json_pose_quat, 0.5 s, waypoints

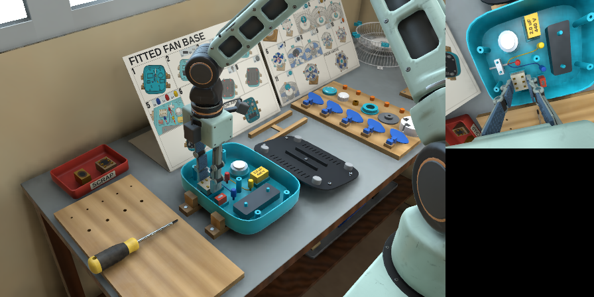R 528 -43 835, 1 0 -100, -100 5 -1, 33. Base. Camera -25 461 1469, 57 -57 -59, -71 -70 -1
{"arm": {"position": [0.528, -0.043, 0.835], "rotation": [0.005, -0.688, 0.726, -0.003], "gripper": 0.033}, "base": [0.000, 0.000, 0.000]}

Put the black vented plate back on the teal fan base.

{"arm": {"rotation": [0.002, -0.688, 0.726, -0.003], "gripper": 0.048}}
